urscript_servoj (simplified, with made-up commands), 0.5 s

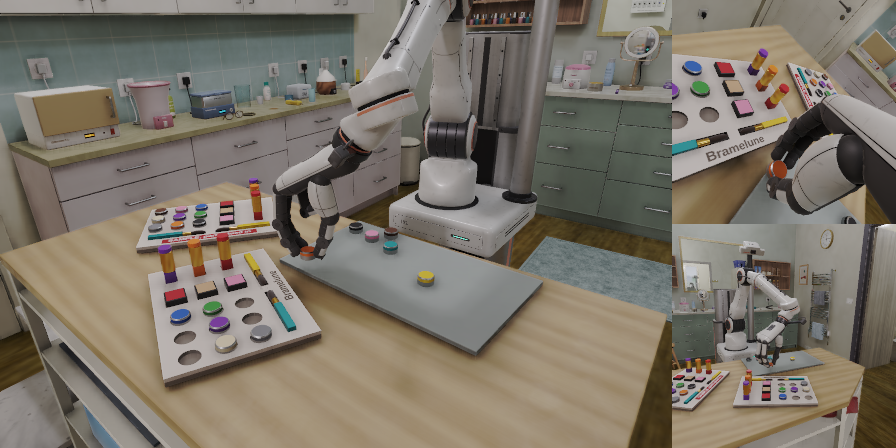R joints -16 19 98 -64 85 85, 619 17 66, -2 -1 -100, 20 -98 1, 22, tips 22 45 176, 34 88 178, 9 87 178, -14 60 80, -31 60 72. Torso joints 423. Base. Camera 1120 524 421, -69 -60 -40, -65 76 -3
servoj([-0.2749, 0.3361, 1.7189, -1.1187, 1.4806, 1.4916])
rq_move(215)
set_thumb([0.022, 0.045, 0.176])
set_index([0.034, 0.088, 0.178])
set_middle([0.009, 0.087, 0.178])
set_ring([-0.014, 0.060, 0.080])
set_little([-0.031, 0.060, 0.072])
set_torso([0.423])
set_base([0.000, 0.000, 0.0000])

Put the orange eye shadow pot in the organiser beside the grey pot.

servoj([-0.2601, 0.6797, 1.2069, -1.1537, 1.6239, 1.3211])
rq_move(243)
set_thumb([0.023, 0.057, 0.173])
set_index([0.033, 0.082, 0.176])
set_middle([0.009, 0.082, 0.176])
set_ring([-0.015, 0.061, 0.080])
